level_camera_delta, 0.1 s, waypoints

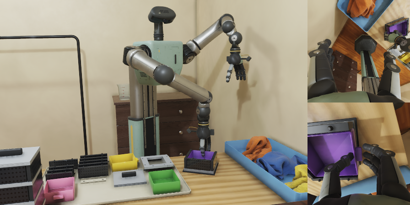R 262 548 1515, 1 100 -3, 35 3 94, 22, tips 0 -21 145, 23 18 146, 0 19 147, -23 18 147. L 476 162 1695, 0 100 0, -72 0 -69, 126, tips 0 76 145, 23 -74 147, 0 -74 147, -23 -74 147. Base. Camera 607, -1 17 99, 100 3 0

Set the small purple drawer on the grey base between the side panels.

R500499500500499499511t500494500i500506500m500506500r500507500 L500500500500500500500 B500500500
